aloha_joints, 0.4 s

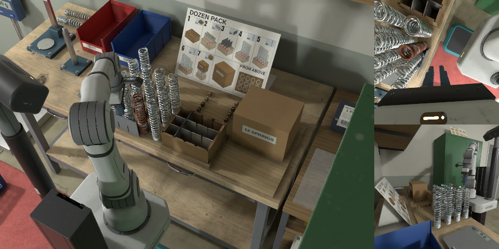R joints -35 -14 131 -3 61 97, 311 143 232, 6 0 -100, -88 -48 -5, 14. Torso joints 514. Base. Camera -397 -576 1300, 54 34 -77, 49 -87 -5
[-0.602, -0.240, 2.278, -0.048, 1.062, 1.693, 0.12, 0.514, 0.000, 0.000, 0.000]

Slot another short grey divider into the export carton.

[-0.694, -0.067, 2.124, -0.059, 1.038, 2.085, 0.12, 0.514, 0.000, 0.000, 0.000]
